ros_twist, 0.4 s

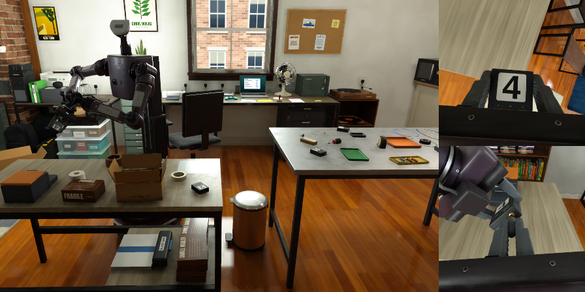R 491 -100 236, 66 68 -33, 74 -66 12, 9. L 543 -24 202, 68 -8 -73, 67 -34 66, 54. Base. Camera 1158 1778 710, -70 -63 -34, -67 74 1

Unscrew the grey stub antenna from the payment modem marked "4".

right_twist: {linear: {x: -0.004, y: -0.003, z: 0.001}, angular: {x: -1.48, y: -1.52, z: 0.72}}
right_gripper: {position: 0.000}
left_twist: {linear: {x: 0.000, y: 0.000, z: 0.000}, angular: {x: 0.00, y: 0.00, z: 0.00}}
left_gripper: {position: 0.044}
cmd_vel: {linear: {x: 0.000, y: 0.000}, angular: {z: 0.000}}
